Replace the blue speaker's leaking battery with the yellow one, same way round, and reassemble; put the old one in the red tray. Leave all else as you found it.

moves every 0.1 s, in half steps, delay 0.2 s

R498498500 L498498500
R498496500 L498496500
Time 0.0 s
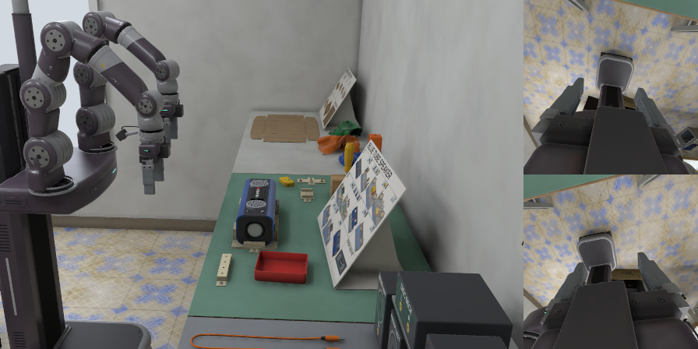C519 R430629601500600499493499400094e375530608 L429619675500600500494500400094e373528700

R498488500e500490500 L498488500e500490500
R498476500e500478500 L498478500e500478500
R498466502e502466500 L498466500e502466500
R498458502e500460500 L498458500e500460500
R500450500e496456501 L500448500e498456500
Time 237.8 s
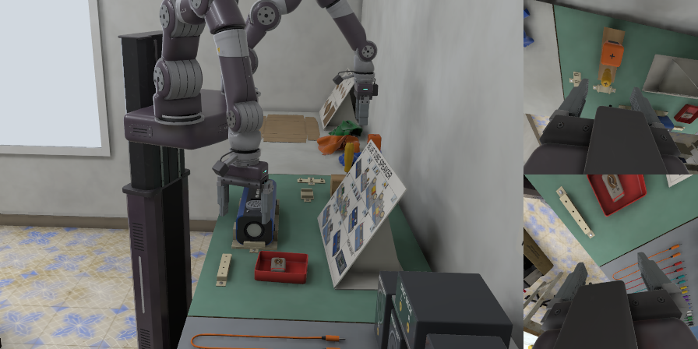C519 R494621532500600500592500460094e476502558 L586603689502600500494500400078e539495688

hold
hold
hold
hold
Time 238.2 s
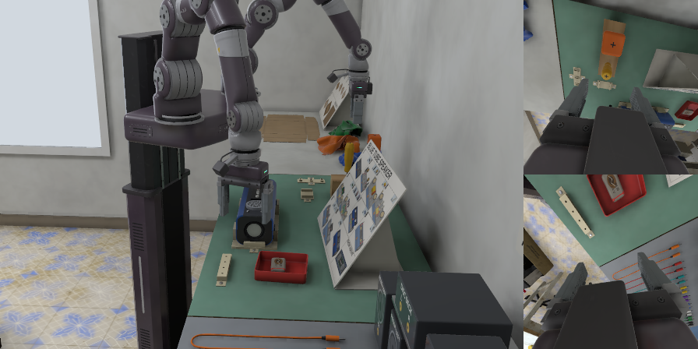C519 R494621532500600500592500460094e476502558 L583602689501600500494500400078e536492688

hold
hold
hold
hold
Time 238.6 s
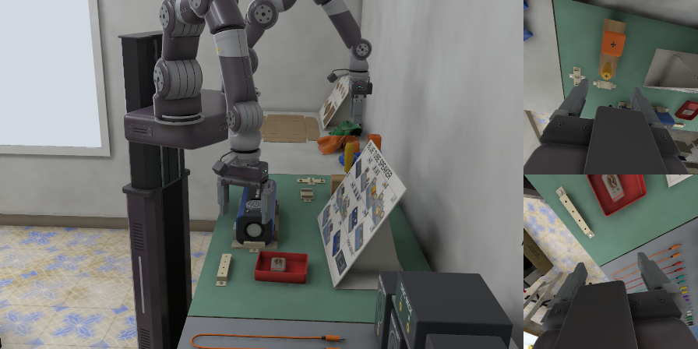C519 R494621532500600500592500460094e476502558 L583602689501600500494500400078e536492688

hold
hold
hold
hold
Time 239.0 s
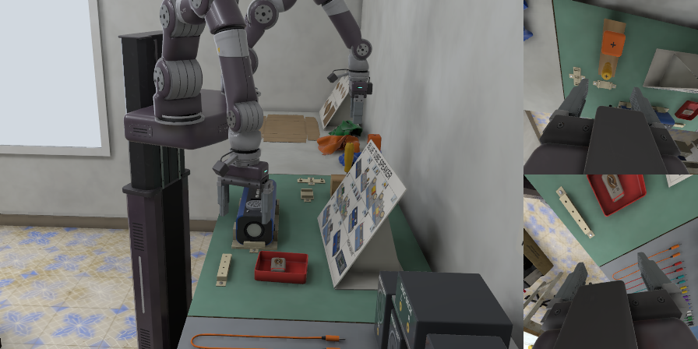C519 R494621532500600500592500460094e476502558 L583602689501600500494500400078e536492688

hold
hold
hold
hold
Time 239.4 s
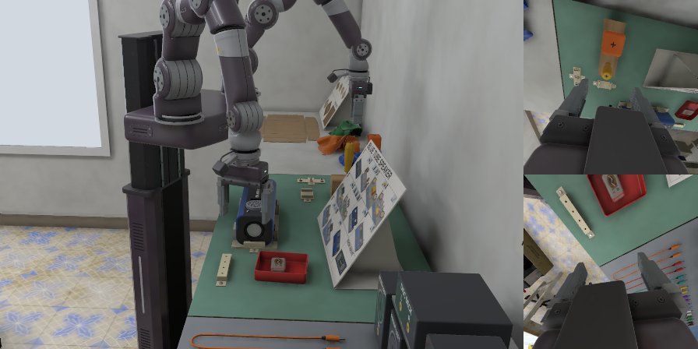C519 R494621532500600500592500460094e476502558 L583602689501600500494500400078e536492688

done
